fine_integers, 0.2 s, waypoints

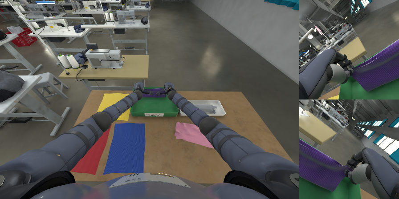R 756 -147 128, 46 1 -89, 89 1 46, 1, tips 16 43 122, 20 59 125, 4 57 125, -12 53 122, -27 55 109. L 758 71 128, 46 0 -89, -89 -1 -46, 0, tips 16 -47 121, 22 -59 125, 4 -56 124, -12 -54 121, -27 -55 109. Base. Head 0 52. Camera 125 0 785, 61 0 -79, 0 -100 0
75583,-14650,12810,19490,19669,4766,62,1567,4250,12228,2026,5875,12510,420,5749,12487,-1230,5264,12181,-2713,5530,10939,75807,7066,12828,-19638,19505,-4698,0,1639,-4666,12140,2174,-5947,12513,363,-5557,12370,-1225,-5368,12131,-2707,-5544,10941,0,0,0,-17,9087

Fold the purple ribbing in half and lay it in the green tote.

75189,-14753,12481,19500,19681,4744,0,1659,5471,11699,1995,4880,12179,459,5286,12264,-1232,5352,12184,-2717,5525,10940,75413,7063,12399,-19624,19482,-4726,0,1686,-5661,11744,2068,-4846,12106,384,-5442,12323,-1227,-5454,12134,-2727,-5714,10943,0,0,-2,-26,9088
